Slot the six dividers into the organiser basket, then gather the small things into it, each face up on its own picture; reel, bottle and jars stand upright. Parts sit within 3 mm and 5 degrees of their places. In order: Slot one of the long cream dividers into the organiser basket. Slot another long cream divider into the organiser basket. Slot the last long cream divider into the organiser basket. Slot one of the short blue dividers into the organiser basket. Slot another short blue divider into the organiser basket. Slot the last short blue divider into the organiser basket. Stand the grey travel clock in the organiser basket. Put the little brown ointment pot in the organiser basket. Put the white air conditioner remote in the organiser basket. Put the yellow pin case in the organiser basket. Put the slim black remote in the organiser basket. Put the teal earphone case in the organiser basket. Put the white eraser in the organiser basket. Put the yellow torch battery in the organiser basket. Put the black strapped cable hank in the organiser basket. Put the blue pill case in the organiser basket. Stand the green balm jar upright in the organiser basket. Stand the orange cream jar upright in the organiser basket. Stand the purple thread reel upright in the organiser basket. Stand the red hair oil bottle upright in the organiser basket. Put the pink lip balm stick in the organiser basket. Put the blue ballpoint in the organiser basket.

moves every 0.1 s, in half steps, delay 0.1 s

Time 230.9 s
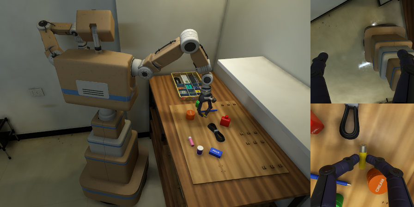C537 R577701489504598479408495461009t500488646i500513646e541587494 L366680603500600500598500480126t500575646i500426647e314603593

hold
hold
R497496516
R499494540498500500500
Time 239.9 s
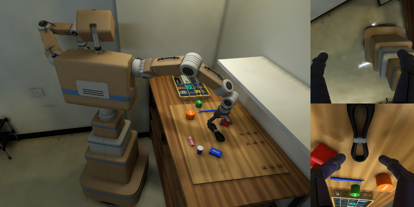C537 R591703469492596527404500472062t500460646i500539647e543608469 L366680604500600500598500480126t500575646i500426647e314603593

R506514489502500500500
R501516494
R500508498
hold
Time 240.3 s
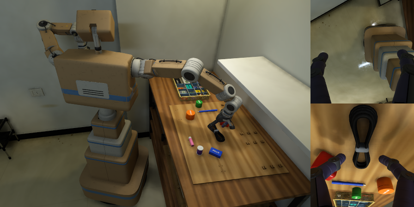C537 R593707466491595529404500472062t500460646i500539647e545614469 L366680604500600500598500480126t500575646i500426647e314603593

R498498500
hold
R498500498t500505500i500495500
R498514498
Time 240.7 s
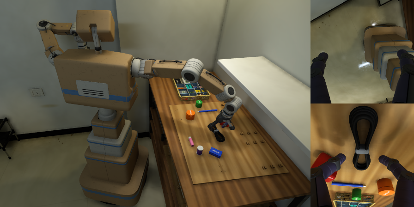C537 R594707466492596528404500472062t500460646i500539647e545615469 L366680604500600500598500480126t500575646i500426647e314603593

R498526500t500505500i500495500
R498526500t500505500i500495500
R498518498t500505500i500495500
Rt500505500i500495500
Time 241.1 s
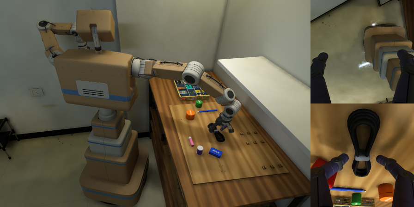C537 R594713466492595529404500472050t500467646i500534647e546618468 L366680604500600500598500480126t500575646i500426647e314603593

Rt500505500i500495500
R498498500t500505500i500494500
R498498500t500505500i500494500
Rt500501500i500494500
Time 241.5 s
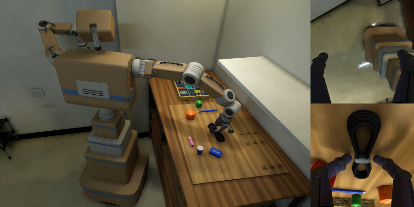C537 R594714466492596528404500472039t500472646i500528647e546619468 L366680604500600500598500480126t500575646i500426647e314603593

Rt500504499i500494499
Rt500509497i500487496
Rt500514495i500481493
Rt500514496i500480493
Rt500515496i500480493
Rt500514496
R498498498
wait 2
R498480502
R495464505
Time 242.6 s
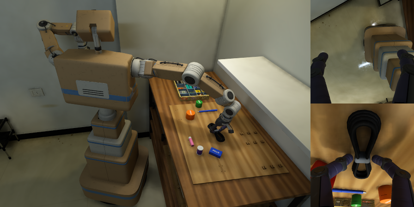C537 R594714466492596528404500472035t500474646i500526647e546619468 L366680604500600500598500480126t500575646i500426647e314603593

R487460518498502498500
R480462533496504497500
R471464550496506497500
R467466563497508495500
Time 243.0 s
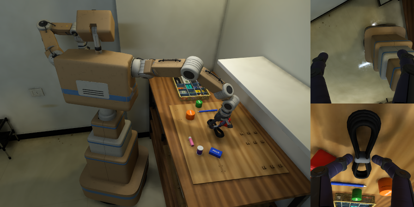C537 R592708469493596527404501473035t500474646i500526647e543610469 L366680604500600500598500480126t500575646i500426647e314603593

R461470572497508495500
R456472580494508497500
R452474589494510497500
R449476595495510495500
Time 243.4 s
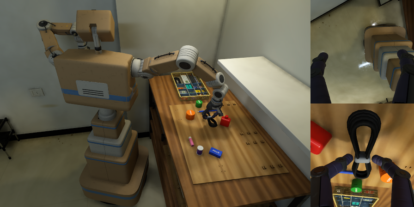C537 R583701486498597523402503480035t500474646i500526647e536597469 L366680604500600500598500480126t500575646i500426647e315603593

R444476602495512493500
R443476606495512495500
R444478612497510495500
R451482609497508495500
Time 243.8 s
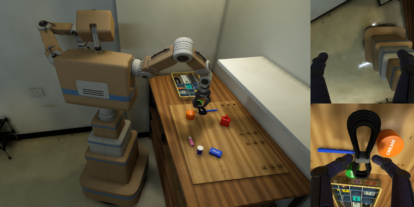C537 R572696508505598518401507488035t500474646i500526647e532589472 L366680604500600500598500480126t500575646i500426647e315603593

R455484608498508498500
R460488603500506498500
R467490598502504498500
R471492594502504500500
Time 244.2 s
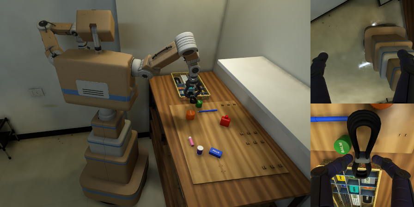C537 R562693531509599514401510494035t500474646i500526647e537587483 L366680604500600500598500480126t500575646i500426647e315603593

R474494593
R478496592504500501500
R480498592506500503500
R482500592506498503500
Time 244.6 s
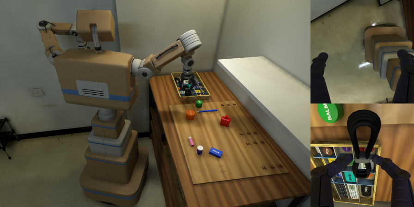C537 R556693552509598515401510496035t500474646i500526647e544589498 L366680604500600500598500480126t500575646i500426647e315603593

R485502597508496503500
R486504601508496503500
R487506607509496506500
R489506612509494506500
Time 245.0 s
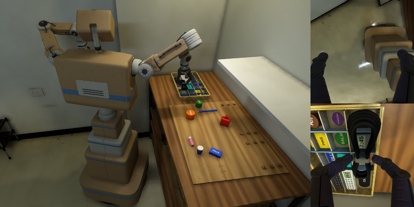C537 R553694573506598518400507494035t500474646i500526647e547593515 L366680604500600500598500480126t500575646i500426647e314603592

R491508620509494506500
R490510618511494506500
R491510612511494504500
R493510600510494504500e485538575
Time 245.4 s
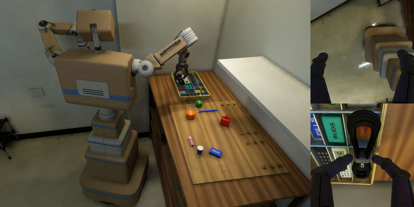C537 R550698599500597523400503491035t500474646i500526647e545597535 L366680604500600500598500480126t500575646i500426647e314603592

R492510580508496503500
R496510560508498503500
R498512536506498501500
R500512512
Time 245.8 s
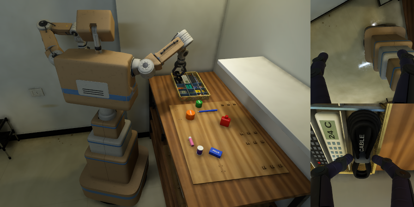C537 R548701617496596528401499489035t500474646i500526647e541605548 L366680604500600500598500480126t500575646i500426647e314603592

R499506504
hold
hold
hold
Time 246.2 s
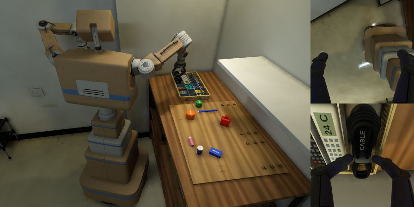C537 R548704619496596529401500488035t500474646i500526647e541607550 L366680604500600500598500480126t500575646i500426647e314603592

hold
hold
R499494496
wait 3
R500506500496500499500
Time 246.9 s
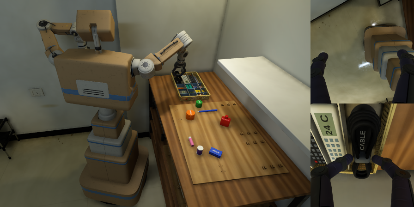C537 R548703619496596529401500488035t500474646i500526647e541606550 L366680604500600500598500480126t500575646i500426647e314603592

R500514502492498499500
R498512500494498499500
R498506498
R498500498
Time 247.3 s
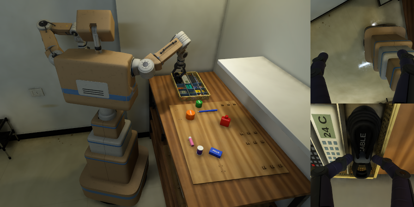C537 R548706619497597525401500487035t500474646i500526647e539608553 L366680604500600500598500480126t500575646i500426647e314603592

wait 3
Rt500507498i500490497
Rt500499500i500499500
Rt500498500i500502500
Rt500496500i500504500
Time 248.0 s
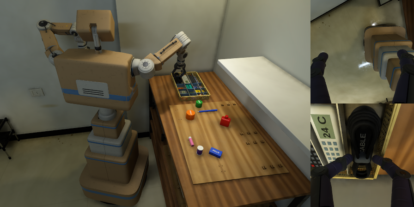C537 R548707619497597525401500487036t500474646i500526647e539608553 L366680604500600500598500480126t500575646i500426647e314603592

hold
Rt500497500
hold
hold
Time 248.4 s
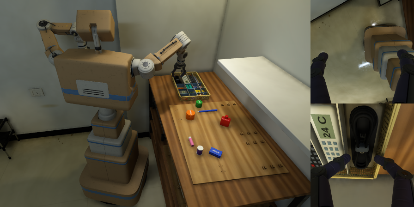C537 R548707619497597525401500487044t500469646i500530647e539608553 L366680604500600500598500480126t500575646i500426647e314603592

hold
R500494498
R500492498
hold
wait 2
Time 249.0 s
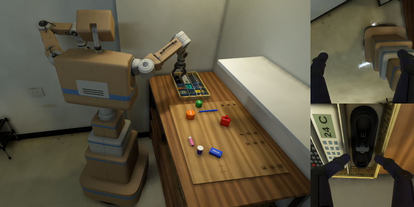C537 R548706620497597525401500487044t500469646i500530647e539608553 L366680604500600500598500480126t500575646i500426647e314603592

R498486486498500500500t500492500i500508500
R502476468496498499500
R506474440496494499500t500493500
R509478416492490501500
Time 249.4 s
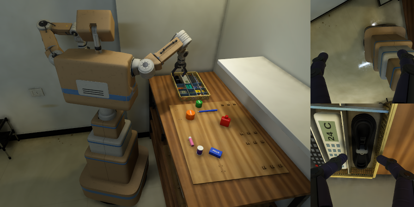C537 R549704616497597524401500487055t500464646i500535647e540606550 L366680604500600500598500480126t500575646i500426647e314603592

R512480395489488502500
R514482385489488502500
R515482379488486500500
R515482379488486500500
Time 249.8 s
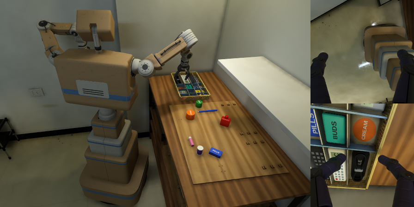C537 R552700592494598517403498477060t500461646i500538647e546600535 L366680604500600500598500480126t500575646i500426647e314603592

R514484383487486502500
R514486387487486502500
R511486390487488502500
R511486392487488502500
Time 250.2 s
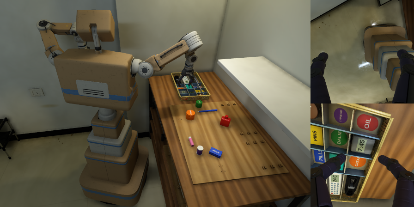C537 R556697570492599510405496468060t500461646i500538647e549596516 L366680604500600500598500480126t500575646i500426647e314603592

R512486397489488502500e487480449
R514486397489488502500e480474452
R512486395491488503500
R513488393492488501500
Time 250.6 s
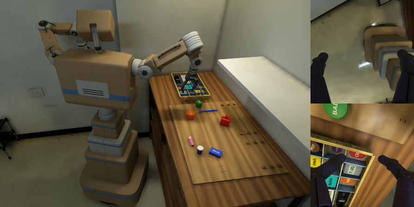C537 R559695544490599501409491459060t500461646i500538647e547593502 L366680604500600500598500480126t500575646i500426647e314603592

R513490389492486501500
R514494383494484501500
R515496381496484501500
R515498381498484502500
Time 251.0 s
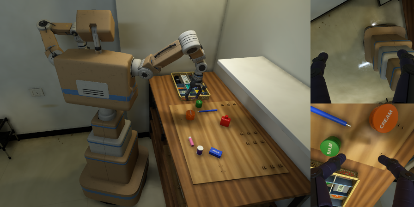C537 R563694520489599497414489450060t500461646i500538647e541588491 L366680604500600500598500480126t500575646i500426647e314603593

R515500379498482500500
R515502381500482498500
R515504381502482498500
R515508379502482498500
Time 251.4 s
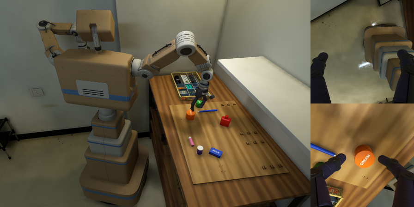C537 R567695494489599496421489439060t500461646i500538647e535586481 L366680604500600500598500480126t500575646i500426647e315603593

R517510379505480497500
R517510379505480497500
R515512377505480497500
R515514377505480497500
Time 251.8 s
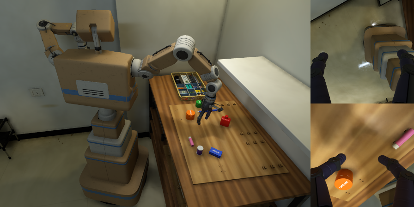C537 R571697471491600498430492429060t500461646i500538647e533589474 L366680604500600500598500480126t500575646i500426647e315603593

R515514381505480497500
R514516385505480497500
R513518401505484497500
R510518421503488496500
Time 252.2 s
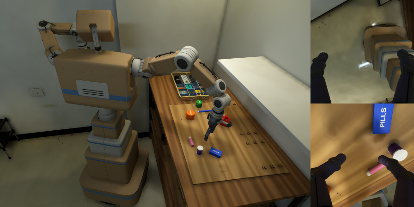C537 R576701442492600502442497418060t500461646i500538647e535598467 L366680604500600500598500480126t500575646i500426647e315603593

R507518438501490496500
R504518456501492496500
R502518474
R500518488
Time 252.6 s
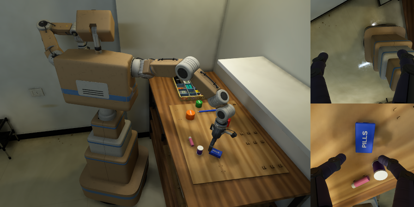C537 R578706430494600504448500414060t500461646i500538647e537608462 L366680604500600500598500480126t500575646i500426647e314603593

R498510498
hold
hold
hold
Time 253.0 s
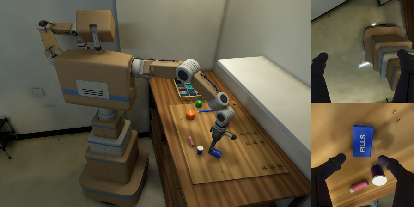C537 R578708429494600504448500414060t500461646i500538647e538611461 L366680604500600500598500480126t500575646i500426647e315603593

hold
hold
R498498500
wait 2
R498512500t500505500i500495500
R498524500
R498522500t500505500i500495500
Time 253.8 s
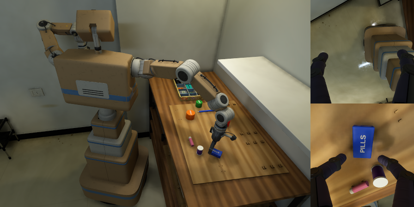C537 R578710430494600504448500415056t500463646i500536647e538612461 L366680604500600500598500480126t500575646i500426647e315603593

R498514500500500500500t500505500i500495500
R498506500t500505500i500495500
Rt500505500i500495500
Rt500505500i500495500
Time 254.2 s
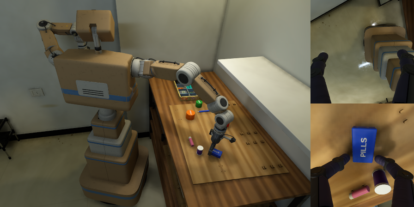C537 R578714430494600504448500415045t500469646i500531647e539615461 L366680604500600500598500480126t500575646i500426647e315603593

Rt500505500i500495500
Rt500505500i500495500
Rt500505500i500495500
Rt500503499i500495498
Rt500509497i500485495
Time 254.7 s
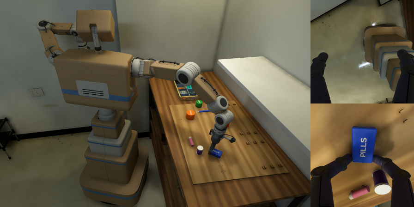C537 R578714430494600504448500414035t500475646i500526647e539615461 L366680604500600500598500480126t500575646i500426647e315603593

R498494498t500515495i500477492
R498482500t500516494i500476491
R497470506500502500500t500517494i500476491
R494470521498504502500
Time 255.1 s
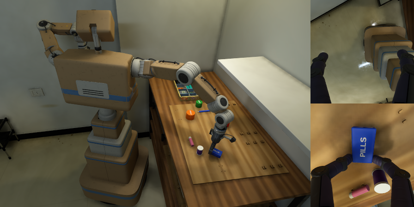C537 R578712430494600504448500414032t500475646i500524646e539614461 L366680604500600500598500480126t500575646i500426647e315603593

R491474541494506501500
R489476565492512501500
R486476583490516500500
R485478599487516502500
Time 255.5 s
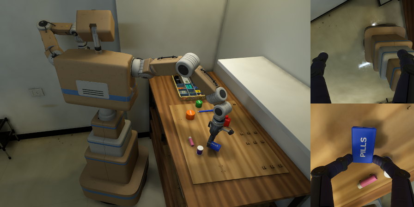C537 R577707439494600499443496418032t500476646i500525646e537603465 L366680604500600500598500480126t500575646i500426647e315603593

R483478611487518502500e497452540
R480478616486520502500e497462538
R480480616486520502500e505470543
R483482609488518500500
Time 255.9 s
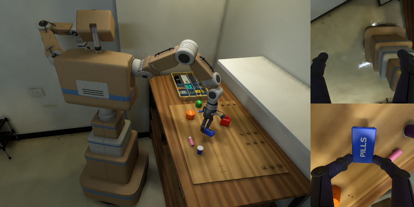C537 R573702462493599489433487427032t500476646i500525646e536592474 L366680604500600500598500480126t500575646i500426647e315603593

R483484607488516500500
R484484603488516500500
R485484599490516498500
R487484599492516499500
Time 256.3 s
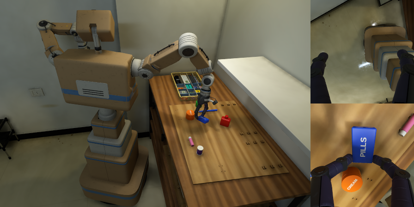C537 R569699482492598480425481437032t500476646i500524646e539589485 L366680604500600500598500480126t500575646i500426647e315603593

R491486600494516497500
R493488600496516497500
R496488607500516498500
R500488608507518497500
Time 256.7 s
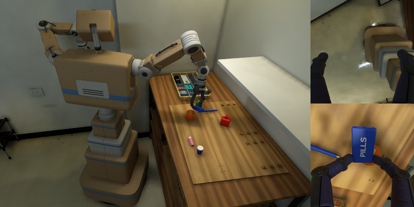C537 R566696507491596475417479449032t500476646i500524646e544590496 L366680604500600500598500480126t500575646i500426647e315603593

R503490612511520496500
R508490617517520495500
R514492618521520496500
R519494613527520497500
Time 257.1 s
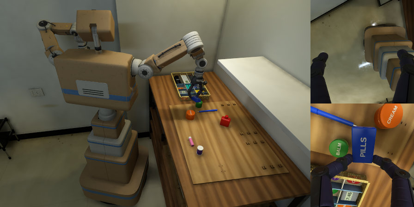C537 R567695533490598483409484461032t500476646i500524646e548594506 L366680604500600500598500480126t500575646i500426647e315603592

R523496614531518497500
R529496615537518496500
R530500609541516497500
R531502611543516497500
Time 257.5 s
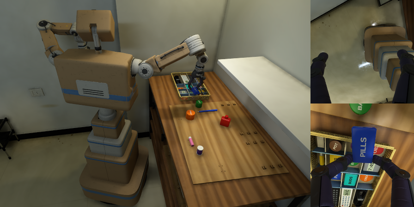C537 R572695559491599505404492472032t500476646i500524646e552600511 L366680604500600500598500480126t500575646i500426647e314603592

R534502609543516499500
R531502599541514499500
R527504590537512498500
R521506569529510499500
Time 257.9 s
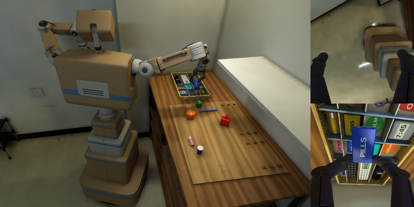C537 R578696583492593535402498482032t500476646i500524646e556610512 L366680604500600500598500480126t500575646i500426647e314603592

R516508547522506500500
R508512526514502500500
R502512511506502499500
R498506502
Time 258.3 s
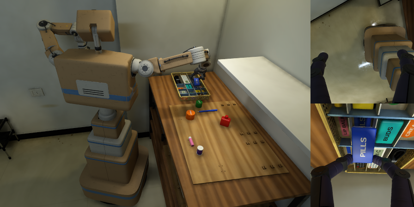C537 R582698595493587549401499487032t500476646i500524646e558616515 L366680604500600500598500480126t500575646i500426647e314603592

R496500497502500498500
R498496498
hold
R498498498
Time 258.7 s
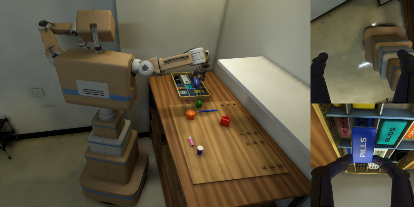C537 R582700596494586550401500488032t500476646i500524646e558617514 L366680604500600500598500480126t500575646i500426647e314603592

R496512499498498500500
R498526500496498499500
R498530498
R499528496
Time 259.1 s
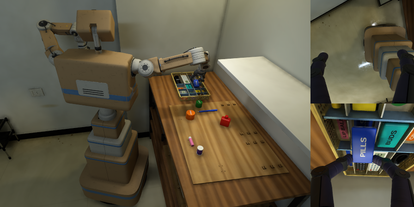C537 R582703596493587549401500487032t500476646i500524646e558618517 L366680604500600500598500480126t500575646i500426647e314603592

R499518496
R499510496
hold
hold
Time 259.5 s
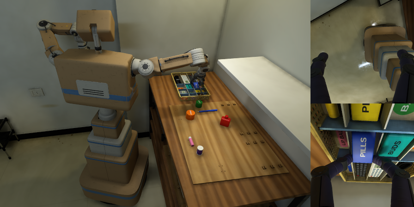C537 R582709595494587549401500487032t500476646i500524646e558620518 L366680604500600500598500480126t500575646i500426647e314603592

R496496497
hold
hold
hold
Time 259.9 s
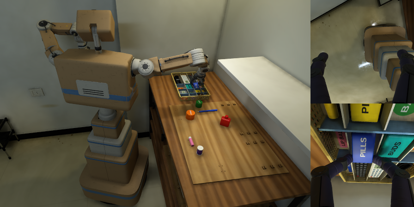C537 R582709595494587549401500487032t500476646i500524646e558620518 L366680604500600500598500480126t500575646i500426647e314603592

hold
R497494495
hold
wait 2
Rt500514495i500479493
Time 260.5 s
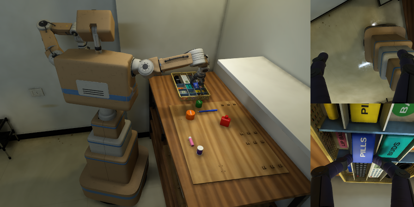C537 R582709595494587549401500487032t500476646i500524646e558620518 L366680604500600500598500480126t500575646i500426647e314603592

Rt500506498i500491498
Rt500499500i500501500
Rt500497500i500503500
Rt500497500i500504500
hold
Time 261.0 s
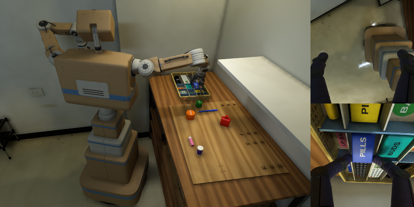C537 R582709595494587549401500487036t500473646i500526646e558620518 L366680604500600500598500480126t500575646i500426647e314603592

hold
Ri500502500
Rt500499500i500501500
R498490500
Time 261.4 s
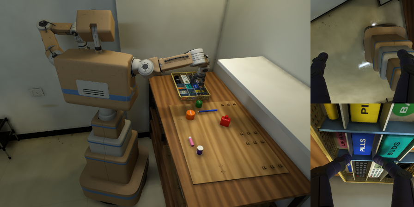C537 R582709595494587549401500487040t500472646i500528646e558620518 L366680604500600500598500480126t500575646i500426647e314603592

R498484498t500499500
R498486498t500499500
hold
hold
